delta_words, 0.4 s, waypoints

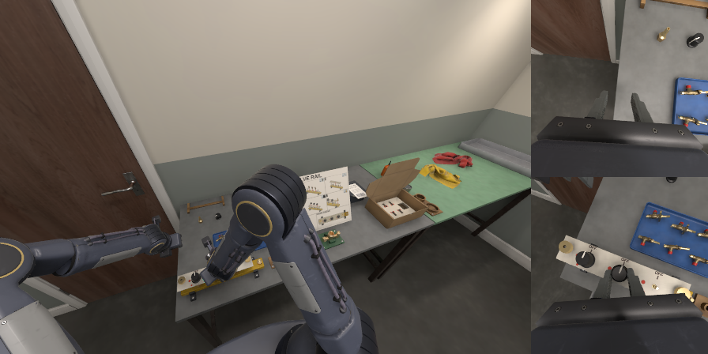R -185 684 301, -32 89 32, 70 0 71, 27. L -392 703 401, -14 91 39, 94 0 35, 42. Base. Head -20 39. Camera 798, 0 62 78, 100 0 0

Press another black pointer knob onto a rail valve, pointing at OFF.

R down 8 tipaway 0 close 27 L right 0 tipaway 0 B500500500 E500500
